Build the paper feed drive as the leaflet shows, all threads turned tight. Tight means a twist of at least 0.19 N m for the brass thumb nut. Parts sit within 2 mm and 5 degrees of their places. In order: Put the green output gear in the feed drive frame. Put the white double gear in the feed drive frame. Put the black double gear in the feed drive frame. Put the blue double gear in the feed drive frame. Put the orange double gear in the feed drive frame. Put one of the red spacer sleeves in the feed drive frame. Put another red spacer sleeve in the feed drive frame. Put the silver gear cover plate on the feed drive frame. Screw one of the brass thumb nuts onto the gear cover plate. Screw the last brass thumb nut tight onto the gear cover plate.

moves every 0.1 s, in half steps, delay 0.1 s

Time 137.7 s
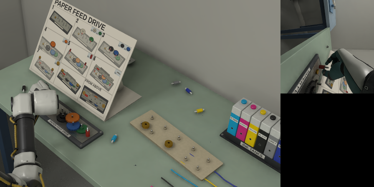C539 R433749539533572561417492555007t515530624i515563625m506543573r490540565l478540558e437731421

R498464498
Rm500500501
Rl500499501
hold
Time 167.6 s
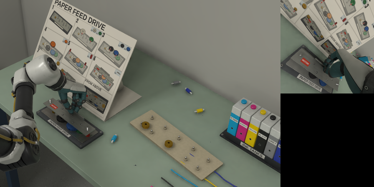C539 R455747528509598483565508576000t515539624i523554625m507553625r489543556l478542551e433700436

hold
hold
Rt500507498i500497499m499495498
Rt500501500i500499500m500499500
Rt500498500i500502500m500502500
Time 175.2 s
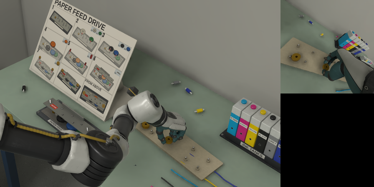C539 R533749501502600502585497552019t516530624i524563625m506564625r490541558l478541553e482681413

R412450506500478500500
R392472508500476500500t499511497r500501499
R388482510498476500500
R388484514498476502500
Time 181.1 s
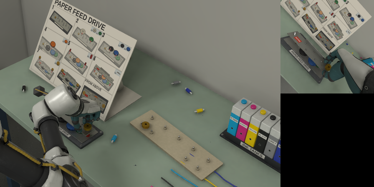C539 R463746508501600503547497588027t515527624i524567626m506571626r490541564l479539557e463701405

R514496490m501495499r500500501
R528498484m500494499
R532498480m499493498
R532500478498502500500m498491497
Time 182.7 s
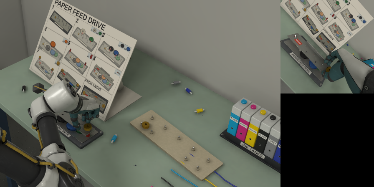C539 R463746510501600502548498588025t517527624i524567625m506567625r490541565l478539559e462701407

R520498482t498499500
R530498484
R532500480
R532500478m499493498
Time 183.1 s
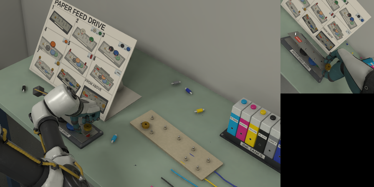C539 R466746507501600503547497588028t515527624i524567625m507573627r490541565l478539559e466699404

R528498476m499492497
R526498474i498496499m499494497
R522498492i498493499m500499500
R516498530i498491498m500502501
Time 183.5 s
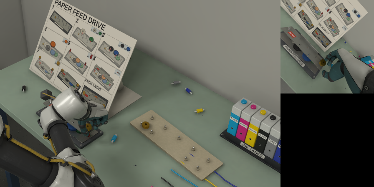C539 R472746503501600502548497588027t515527624i524573626m506565624r490541565l478539559e474694401

R502496548i499494499
R478498536i500499500r500500501
R464498522i501502500
R462496524
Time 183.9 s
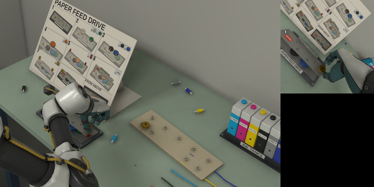C539 R471746509501600501548498588028t510523624i523565625m506567625r490540566l478539559e470696406

R458496514t507506500i500502500
R450496488t508509500
R462500470t504507499
R494498474t500501500
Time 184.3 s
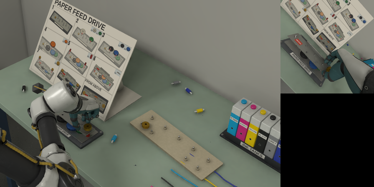C539 R463746510501600502548498588026t517527624i523567625m506567625r490541566l478539559e462701407

R520498482t498499500
R530498482m500498500
R532500480
R532500478m499493498
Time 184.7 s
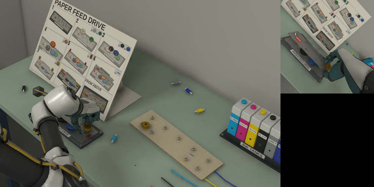C539 R466746507501600503547497588029t515527624i523568625m507574627r490541566l478539559e466699404

R528498476i500499500m499491497
R526498474m500493498
R522498492i499492499m500499500
R518498530i499490499m500502501
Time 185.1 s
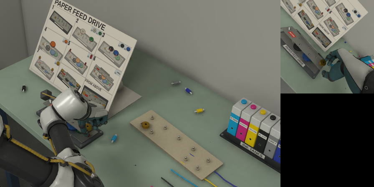C539 R472746503501600502548497588027t515527624i524573626m506564624r490541566l478539559e474694401

R502496548i499493499m500503501
R478496538i500499500
R464498522i500502500
R462498524
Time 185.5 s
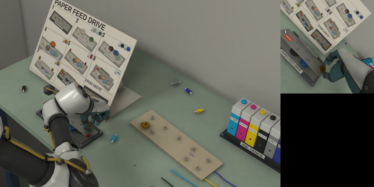C539 R471746509501600501548498588028t510523624i523565625m506567625r490541566l478539559e470696406

R458496514t508506500i500502500
R450496488t508510499
R462498470
R494500472t500501500
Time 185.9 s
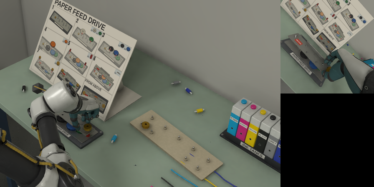C539 R463746510501600502548498588025t517527624i523567625m506567625r490541566l478539559e462701407

R520498482t498499500
R530498484t498498500
R534500480m499496499
R532500478m499493498
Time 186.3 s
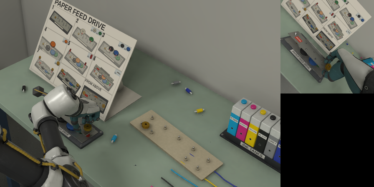C539 R466746507501600503547497588029t515527624i523567625m507573627r490541566l478539559e466699404

R528498476m499491497
R526498472
R520498476i499493499m500499500
R510498486i499491499m500502501
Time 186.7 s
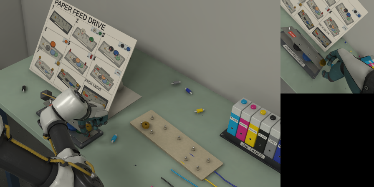C539 R472746503501600502548497588028t515526624i524573626m506565624r490541566l478539559e474694400

Ri499492499
hold
hold
hold
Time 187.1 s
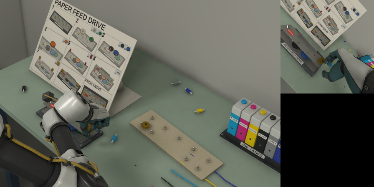C539 R473746502501600502548497588025t515526624i523565625m506567625r490541566l478539559e476692399

Ri501499500
R500498516i501500500
R504498544i501501500
R496498554
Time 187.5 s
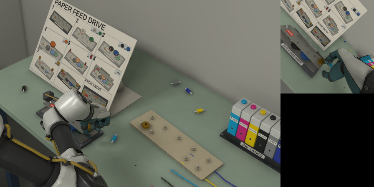C539 R473747503501600502548498588024t515526624i523564625m506567625r490541566l478539559e475692400

R478496538i500502500
R466496522i500502500
R462496524t505504500
R458496514t507507500
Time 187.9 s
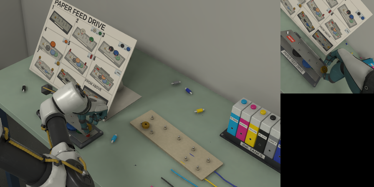C539 R470747510501600502548498588032t509519625i524566625m506567625r490541566l478539559e467697407

R450496488t507511499
R464500470500500500500t503507499
R492498472t500501500
R520498482t499498500
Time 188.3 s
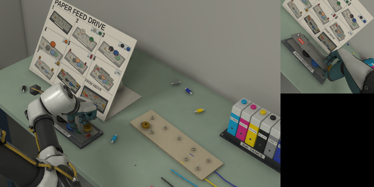C539 R462747508501600502548498588024t517529624i524567625m506568625r490541566l478539559e462702406

R530498484
R532500480t499499500
R530500478m499493498
R528498476m499492498
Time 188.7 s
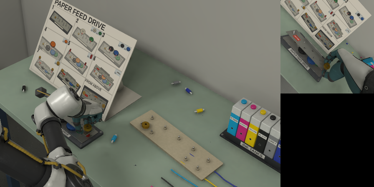C539 R467746506501600502547497588029t516527624i524569625m506572626r490541566l478539559e468698403

R526498472m500494498
R524498492i498493499m500498500
R518498528i498491499m500501501
R502496548i499492499m500502501
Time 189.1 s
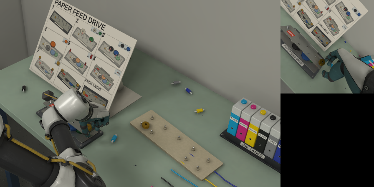C539 R473747504501600502548498588025t515527624i524569625m506565625r490541566l478539559e474693400

R478498536i500499500
R464498522i500502500
R462496524
R458496514t507506500
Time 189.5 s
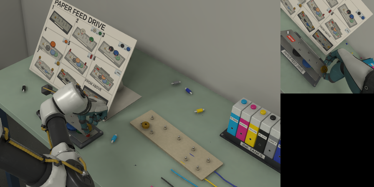C539 R469747510501600501548498588032t509520625i523566625m506567625r490541566l478539559e467698407

R450496488t507509500
R464500470t503506499
R492498474t500501500
R520498482
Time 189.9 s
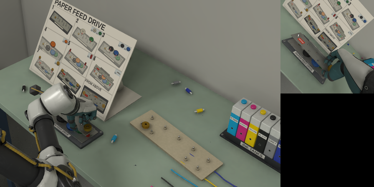C539 R462747508501600502548498588025t517528624i523567625m506568626r490541566l478539559e462702406

R530498484t499499500
R534500480t499499500
R532498478m499493498
R528498476m499492497
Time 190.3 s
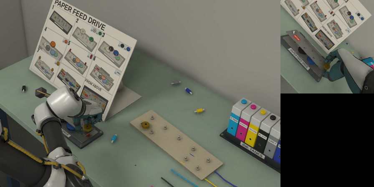C539 R467747506501600502547497588029t515527624i524569625m506572627r490541566l478539559e468698403

R526498472m500494498
R522498492i499493499m500499500
R516498530i499491499m500502501
R500496550i500493499
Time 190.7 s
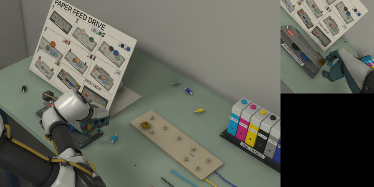C539 R473747504501600502548498588025t515526624i524568625m506565625r490541566l478539559e474693400

R480498538i500499500
R466498522i500502500
R462496524
R456496514t508506499
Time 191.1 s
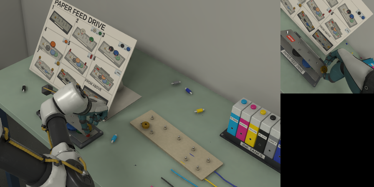C539 R470747510501600501548498588032t509520625i523566625m506567625r490541566l478539559e467697407

R450496488t508510499
R464500470
R492498472t499501500
R518498482
